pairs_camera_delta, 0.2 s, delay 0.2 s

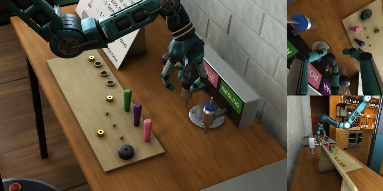R 107 -36 1311, -4 75 66, -84 -38 38, 50, tips 0 -34 153, 28 16 152, -29 17 152. Base. Camera 1010, 4 -75 -66

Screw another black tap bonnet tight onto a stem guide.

position x=+40 y=-5 z=+7 rotation rx=+0.3 ry=-12.6 rz=-11.0 grip=-1 thumb thumb_x=+0 thumb_y=+1 thumb_z=+0 index index_x=+0 index_y=+1 index_z=+0 middle middle_x=+1 middle_y=+0 middle_z=+0 | base forward=-1 left=+0 turn_left=-0.1
